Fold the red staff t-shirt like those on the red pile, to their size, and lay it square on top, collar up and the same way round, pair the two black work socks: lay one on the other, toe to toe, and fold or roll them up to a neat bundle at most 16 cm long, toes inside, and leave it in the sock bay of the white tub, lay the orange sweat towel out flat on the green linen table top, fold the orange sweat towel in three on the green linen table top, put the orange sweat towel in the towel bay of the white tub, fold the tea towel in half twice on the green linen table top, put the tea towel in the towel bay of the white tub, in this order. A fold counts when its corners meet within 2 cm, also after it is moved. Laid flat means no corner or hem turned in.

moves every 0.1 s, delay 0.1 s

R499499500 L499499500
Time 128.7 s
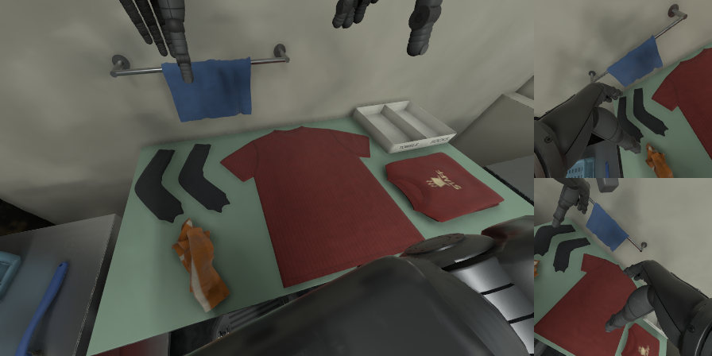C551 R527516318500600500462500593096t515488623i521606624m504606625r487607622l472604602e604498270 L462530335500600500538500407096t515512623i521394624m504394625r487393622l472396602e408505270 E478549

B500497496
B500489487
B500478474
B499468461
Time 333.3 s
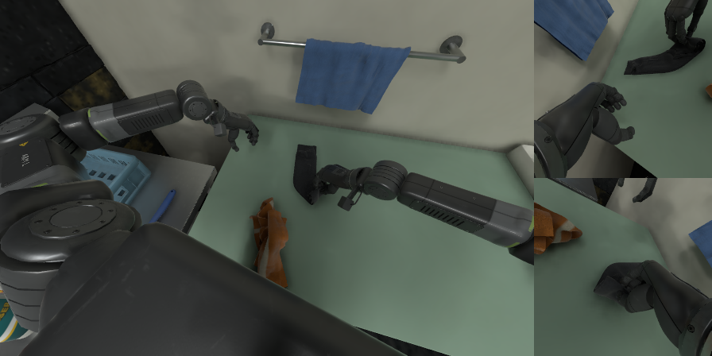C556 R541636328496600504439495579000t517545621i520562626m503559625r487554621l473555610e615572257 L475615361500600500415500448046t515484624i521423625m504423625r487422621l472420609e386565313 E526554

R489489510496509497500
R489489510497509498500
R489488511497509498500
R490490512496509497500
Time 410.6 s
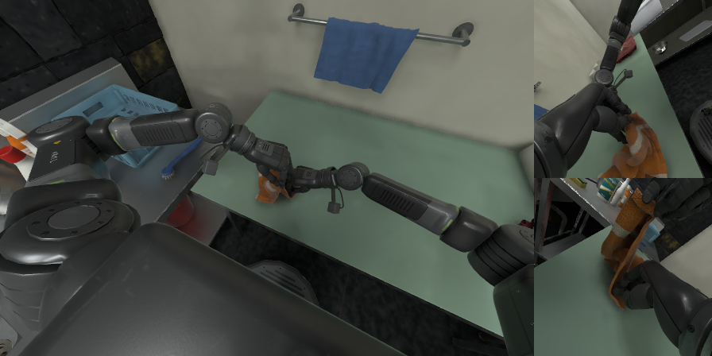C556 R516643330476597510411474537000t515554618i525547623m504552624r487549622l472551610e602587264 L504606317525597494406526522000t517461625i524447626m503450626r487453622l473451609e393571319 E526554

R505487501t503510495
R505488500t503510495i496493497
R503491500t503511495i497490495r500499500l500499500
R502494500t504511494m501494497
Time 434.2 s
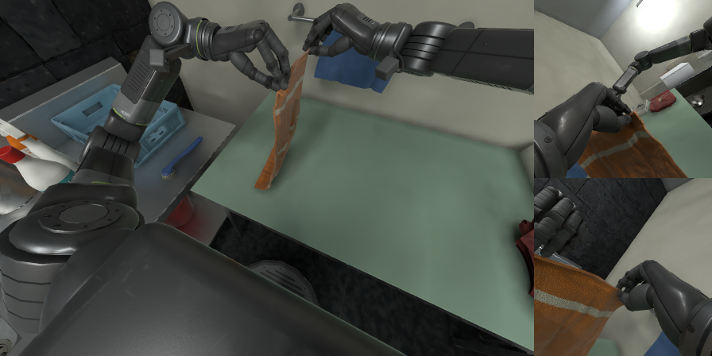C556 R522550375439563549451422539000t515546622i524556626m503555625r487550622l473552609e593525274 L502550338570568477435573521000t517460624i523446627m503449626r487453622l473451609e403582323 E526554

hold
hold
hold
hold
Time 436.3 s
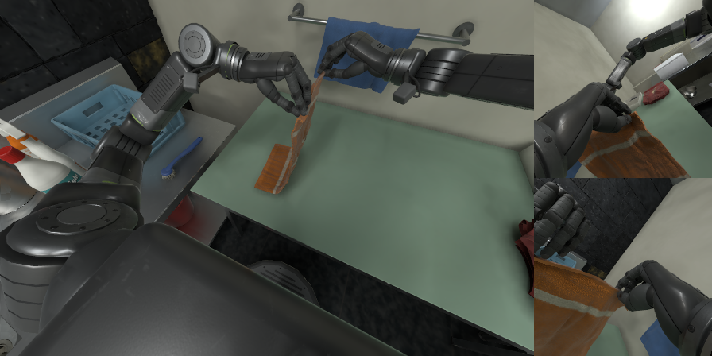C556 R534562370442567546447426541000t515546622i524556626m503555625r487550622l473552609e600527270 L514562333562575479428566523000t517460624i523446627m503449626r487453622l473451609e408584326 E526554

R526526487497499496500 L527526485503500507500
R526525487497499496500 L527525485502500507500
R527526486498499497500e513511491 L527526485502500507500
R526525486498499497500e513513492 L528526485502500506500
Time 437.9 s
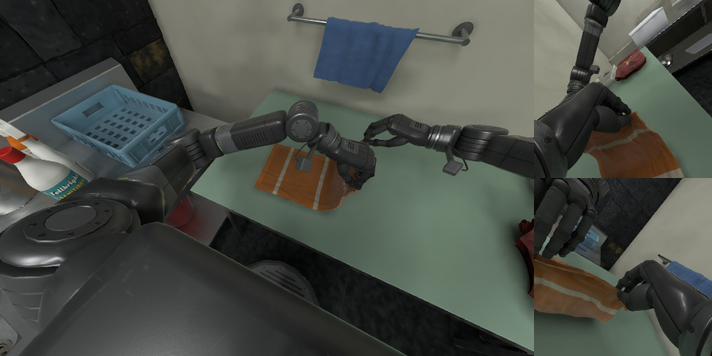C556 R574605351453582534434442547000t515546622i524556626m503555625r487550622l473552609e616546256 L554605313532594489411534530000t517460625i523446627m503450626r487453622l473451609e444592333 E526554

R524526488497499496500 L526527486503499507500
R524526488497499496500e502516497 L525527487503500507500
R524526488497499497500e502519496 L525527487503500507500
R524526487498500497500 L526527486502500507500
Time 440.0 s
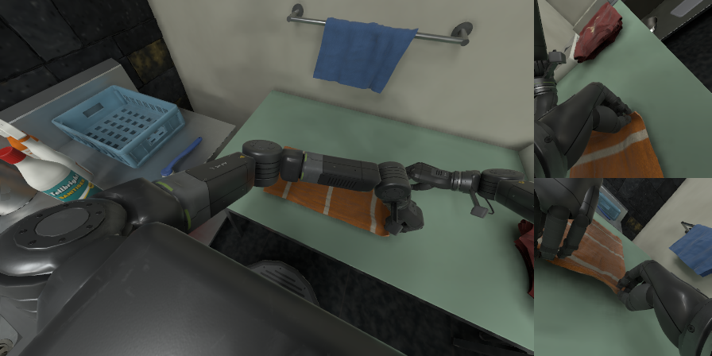C556 R609641334468592521423462551000t515546622i524556626m503555625r487550622l473552609e616567255 L589641297500600501405499532000t517460625i523446627m503450626r487453622l473451609e490589320 E526554

R501499500499499498500t503519491i496485494m501493497 L500501499t502472487i496519492m501508496r500499500l499499500
R502500500498499497500t502508497i497491497m501496499r500503500l500503500 L501501498t500484493i497508497m501502497r500495500l499495500
R502499500497500496500t501493502i498500499m501503500r500507500l500507500 L502502497t499497498i498501498m501496499r500493500l500493500
R502499499497500495500t501488502i499503499m500505500r500510500l499509500 L502501496t499506500i499495499m501492500r500490500l500491500
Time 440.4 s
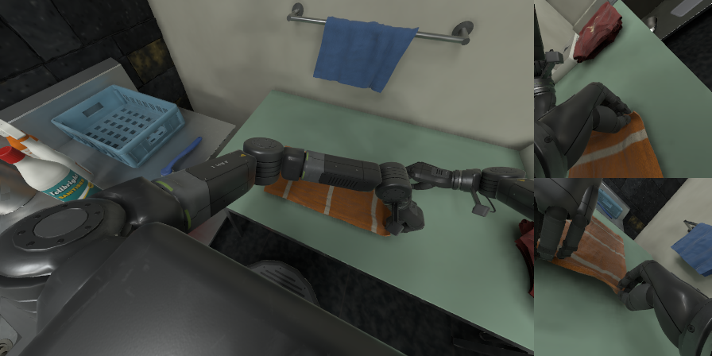C556 R610641334471594519422465551000t514546622i522557626m504555625r487551622l473553609e616567255 L590641296500600501405499532000t516460624i522445627m503448625r487451621l472448609e491588320 E526554

R503498499497500495500t500486503i498503499m500505500l500508500 L502500497t499504500m501496500r500493500l500494500
R503499497497500496500t500487501i499505499m500505500r500506500l500506500 L503499497t500508501i499494499m500492500r500492500l501493500
R503499497498500497500t500493500i500504500m500504500r500504500l500505500 L504499498t500505501m500495500l500494500
R503498497498500497500i500504500m500504500r500504500l500504500e501501498 L504499497t500506500i500495500m500495500r500494500l500493500
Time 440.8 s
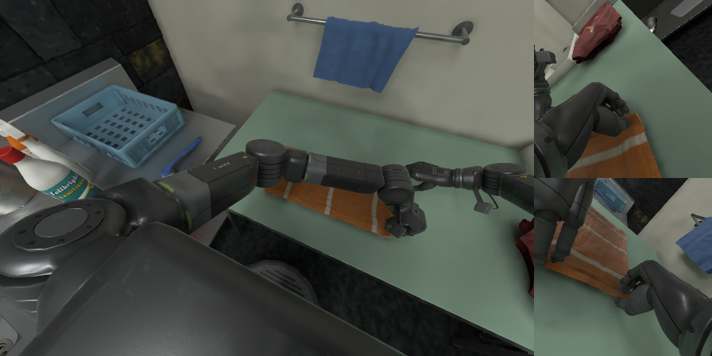C556 R611641333476596516420471553016t515531624i521561625m504562625r487561622l472563609e616564256 L591642295500600501405499532011t515466624i521440625m504440625r487440621l473439609e492588319 E526554

R504498497498500497500t500498500i500504501m500504500r500505500l500505500 L504498498m500497500r500496500
R504498497498500497500t500498500r500504500 L503498497t500504500i501496500m500496500r500495500l500495500
R503498498498500497500t500495500i500505500m500505500r500505500l500505500 L502498498t500504500i500497500m500496500r500496500l500496500
R501497499498500497500t500496500 L500498499499499499500t500504500i500496500m500496500r500496500l500496500
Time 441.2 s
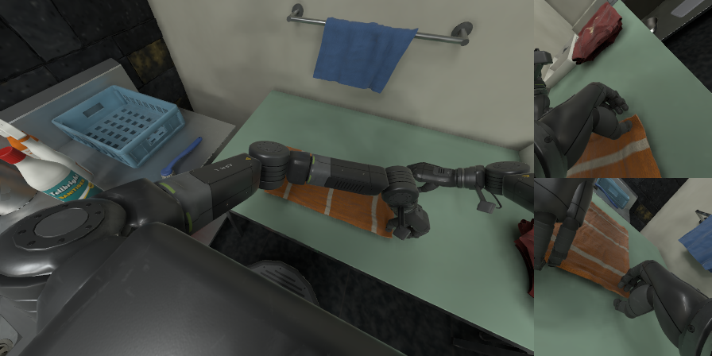C556 R613641333480597513419476553023t515528624i521566626m504566625r487567622l472568609e616564255 L593642294500600501405499532022t515471624i521435625m504435625r487434621l472432609e494588318 E526554

R499495500498500497500t500496500i500504500m500504500r500504500l500504500 L499494500499499497500t500504500i500496500m500496500r500496500l500496500
R498490500499501497500t500497500i500503500m500503500r500503500l500503500 L497489501499500496500t500504500i500496500m500496500r500496500l500496500
R497485500499501497500t500495500i500505500m500504500r500505500l500505500 L497483501499500495500t500504500i500496500m500496500r500496500l500496500
R496480501499501498500e505487493 L496479501498500494500t500504500i500497500m500497500r500497500l500497500e491492511
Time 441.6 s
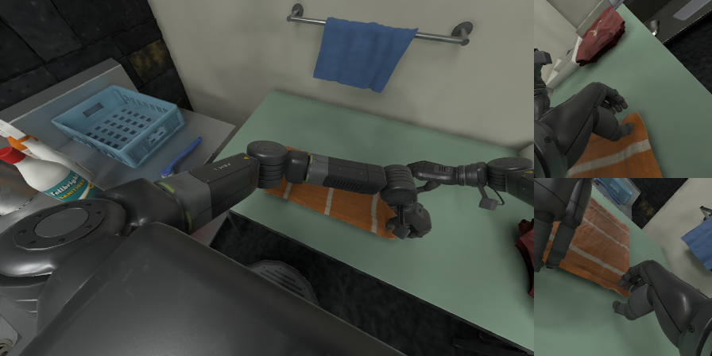C556 R614639332483598511419480555033t515523624i521571625m504571625r487571622l472573609e617562255 L593640294503600500405503531031t515476624i521430625m504430625r487429621l472427609e493588319 E526554

R494478502498501498500m500503500e504488494 L494479502498500495500i500497500m500497500r500497500l500497500e491489513
R492478504498502498500 L491479503499500497500
R489478506498503497500t500499500r500501500l500501500 L488479505t501502500i500498500l500498500e490488513
R484478508498503497500e501485499 L485479506500499499500i500499500r500499500e488486514
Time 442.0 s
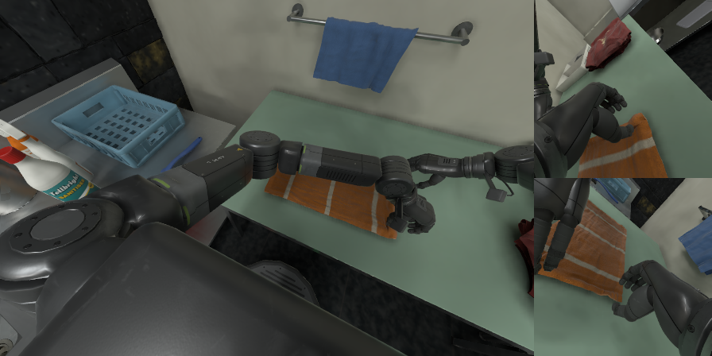C556 R612632334486599509419484557040t515520624i521574625m504575625r487575622l472577609e618556253 L591632295509600498405509531038t514479624i521426625m504426625r487426621l472424609e489585323 E526554

R481478510498502497500t500499500i500501500e500486500 L482479508t500502500i500499500m500499500r500499500e485486515
R479479511498502498500 L480480508499499499500t500501500
R481483510499502498500 L482483508
R485488507 L486487506
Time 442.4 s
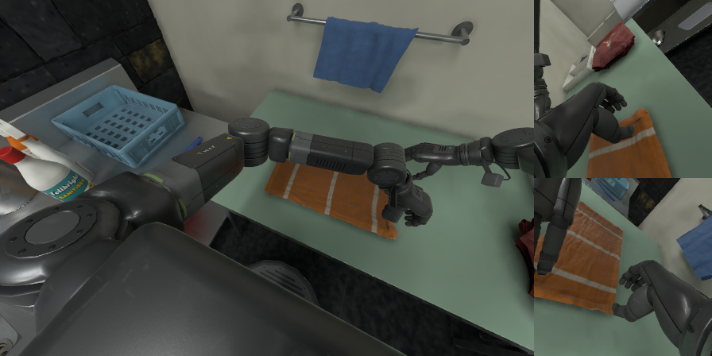C556 R606624338490599507421488560041t515519624i521575625m504575625r487575622l472577609e618550253 L585624298510599497405510530041t515481624i521425625m504425625r487425622l472423609e483580329 E526554

R490492504500501499500 L492492503
L496496500
hold
hold
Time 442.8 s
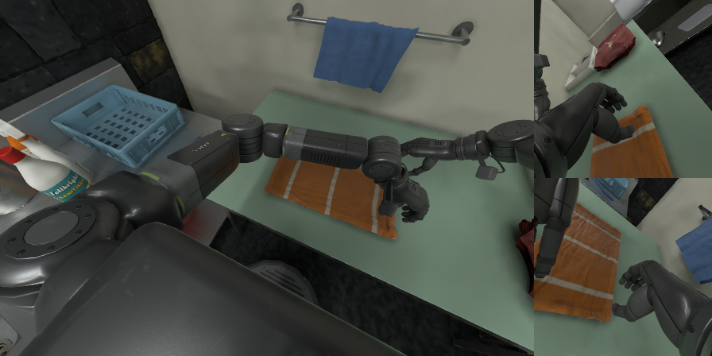C556 R603622339491599507421489561041t515519624i521575625m504575625r487575622l472577609e618546254 L582622299510599497405510530041t515481624i521425625m504425625r487425622l472423609e480579331 E526554

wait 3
R498498500 L498499500
R497498500 L497499501
hold
hold
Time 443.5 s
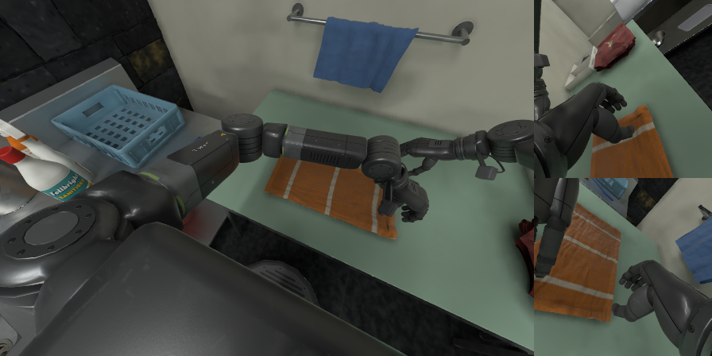C556 R603622339491599507421489561041t515519624i521575625m504575625r487575622l472577609e618546254 L582622300510599497405510530041t515481624i521425625m504425625r487425622l472423609e480579331 E526554

hold
L499499499
R498499498 L499499498 B501500500
R497499495 L498499495 B504501500
R497499492 L496499492 B507501500
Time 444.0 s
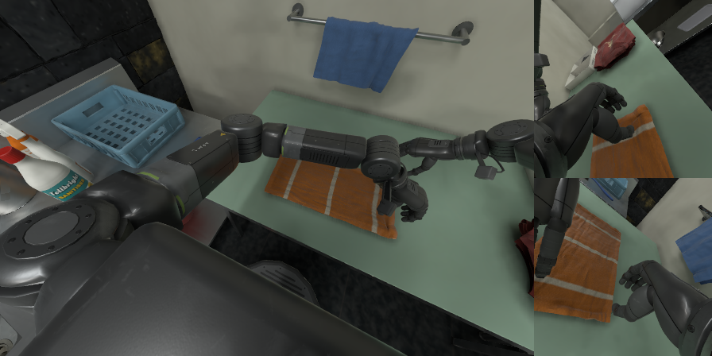C556 R602622339491599507421489561041t515519624i521575625m504575625r487575622l472577609e618546254 L582622300510599497405510530041t515481624i521425625m504425625r487425622l472423609e480579331 E526554

R497499491 L496499491 B509502500
R496499489 L495499489 B511502500
R494499486 L495499486 B513502499
R494498484 L494499484 B515502499
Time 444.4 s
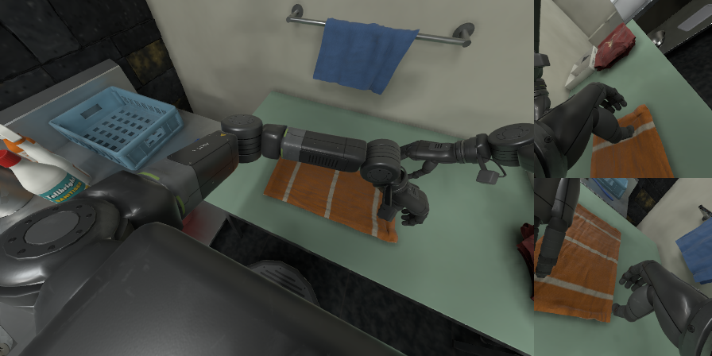C556 R601622336491599507421489561041t515519624i521575625m504575625r487575622l472577609e619545251 L581622297510599497405510530041t515481624i521425625m504425625r487425622l472423609e480579331 E526554

R494498484 L495499484 B515503500
R494499484 L494499484 B515503500
R493499485 L494499484 B514503500
R494498485 L494498485 B513502499
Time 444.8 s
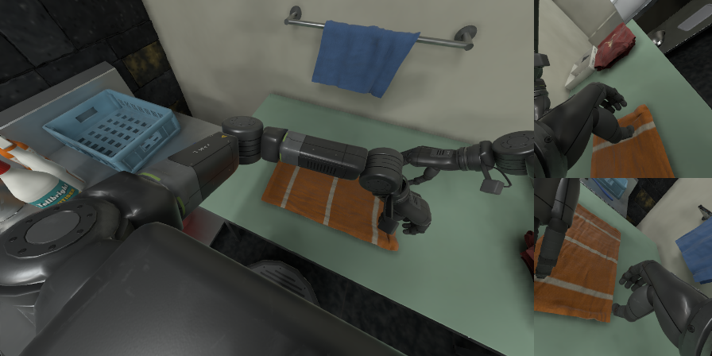C556 R599622330491599507421489561041t515519624i521575625m504575625r487575622l472577609e622543245 L579622291510599497405510530041t515481624i521425625m504425625r487425622l472423609e480580331 E526554

R495498487 L495498486 B511502499
R497498489 L496499489 B509501500
R497499492 L497499492 B507501500
L497499496
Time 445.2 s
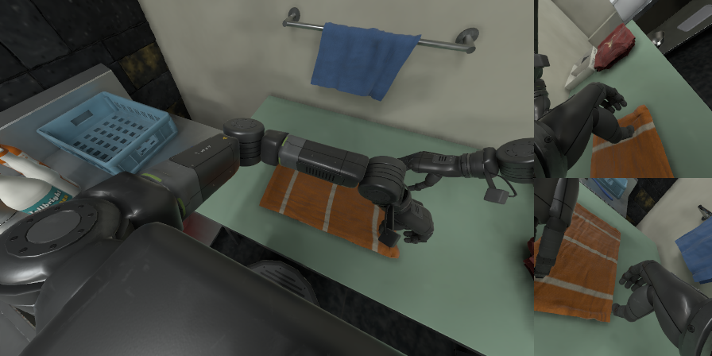C556 R598622326491599507421489561041t515519624i521575625m504575625r487575622l472577609e623542241 L578622286510599497405510530041t515481624i521425625m504425625r487425622l472423609e480581330 E526554

hold
R498498499
hold
hold
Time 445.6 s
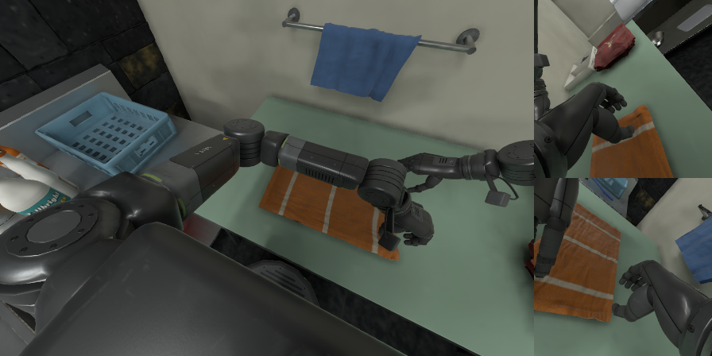C556 R598622324491599507421489561041t515519624i521575625m504575625r487575622l472577609e624542240 L577622284510599497405510530041t515481624i521425625m504425625r487425622l472423609e480581330 E526554

L500499501500499500500
hold
hold
hold
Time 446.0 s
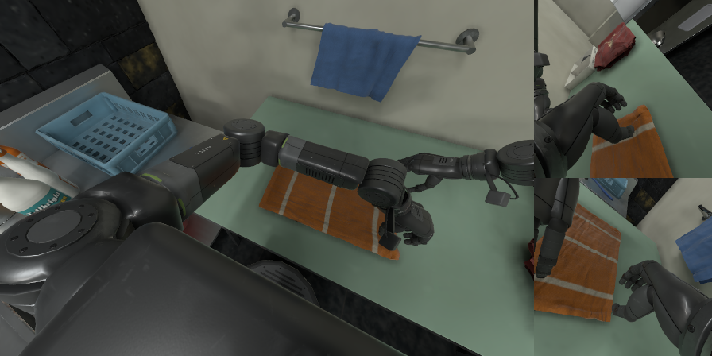C556 R598622324491599507421489561041t515519624i521575625m504575625r487575622l472577609e623542240 L578622285510599497405510529041t515481624i521425625m504425625r487425622l472423609e480581330 E526554

R494498502 L494498501l500499500
R488498505500500499500m500501500e499501505 L488498504
R477498511499499498500e496503511 L477498509500501501500e492501503
R467498515498499498500e493502518 L467497512501501502500t500501500i500499500m500499500r500499500e474496512
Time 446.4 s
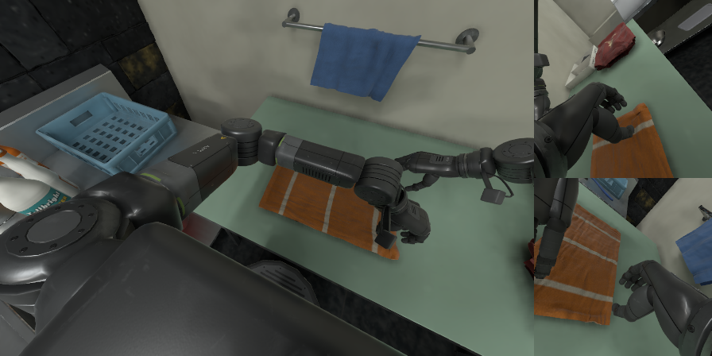C556 R596621325492599507421489561041t515519624i521575625m504575625r487575622l472577609e623542241 L576622286510599498405510529041t515481624i521425625m504425625r487425622l472422609e479581331 E526554

R459497520498499498500 L459497516501501503500
R456497521499499498500t500499500r500501500l500501500 L455497517501501503500
R454497522499499497500 L454498517500501503500
R454498521498499497500 L455498517501501503500l500499500
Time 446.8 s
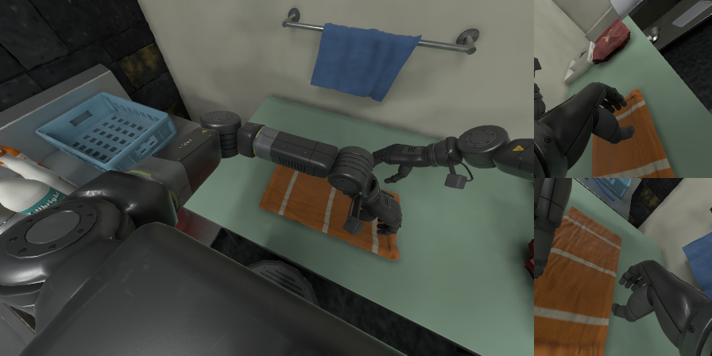C556 R580621333494600504420493559042t515519624i521575625m504576625r487576622l472578609e619541250 L560621292506600499405506530042t515482624i521424625m504424625r487424621l472422609e467580336 E526554

R454498522498499497500 L455499518501502503500
R455498522498499497500t500499500i500501500 L455499518501502503500
R455498522499499497500 L455499518501501503500
R455498521499499498500 L456499518501501503500t500501500i500499500r500499500e456488502
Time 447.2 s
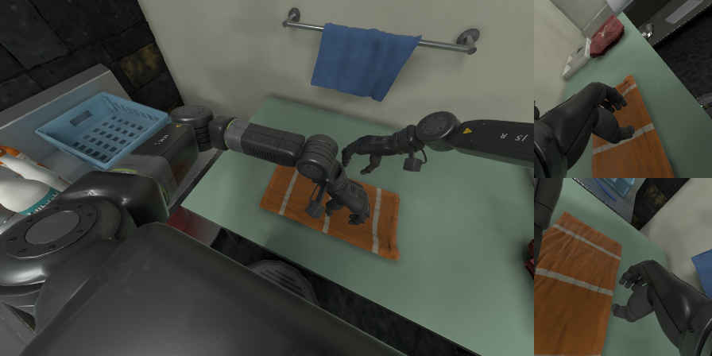C556 R564621341499600501419498558043t515518624i521576625m504576625r487576622l472578609e610537263 L543621299503600500405503532042t515482624i521424625m504424625r487424621l472421609e450578339 E526554

R455500521499499499500 L456500518500501503500
R455501521m500501500r500501500l501501500 L456502518
R456504520500499500500 L456504517500501501500
R456505520501498500500l500501500e474519522 L456506518500501500500m500499500l500499500
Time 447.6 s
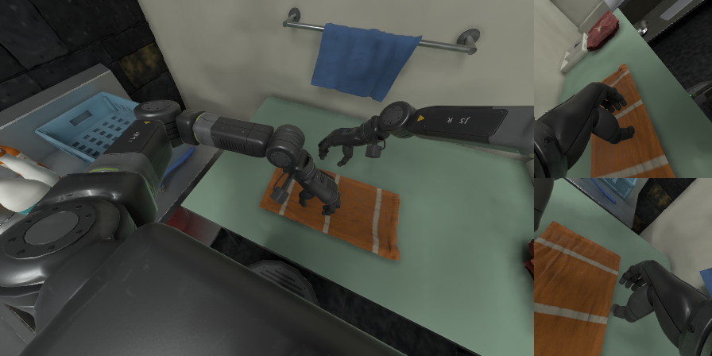C556 R547621350500600499418500558044t515517624i521576625m504576625r487577622l472579609e597535275 L526621306500600500406500533044t515483624i521423625m504424625r487423621l472421609e432574338 E526554

R456508520e474523521 L457508518500502500500
R457510520t500499500i500501500e470522521 L457510518
R457511520e463518522 L457511517
R457511520500499500500e462523520 L457512518500501501500t500501500r500499500
